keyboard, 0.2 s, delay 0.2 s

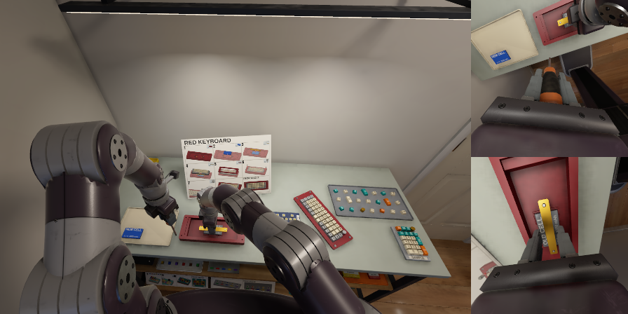R -97 870 431, 1 100 -1, -7 -1 -100, 32. L -227 656 356, 0 100 0, 84 0 -55, 30. Base. Head 4 45. Camera 1769, 0 71 70, 100 0 0

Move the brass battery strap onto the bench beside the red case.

R> f1 L> x30
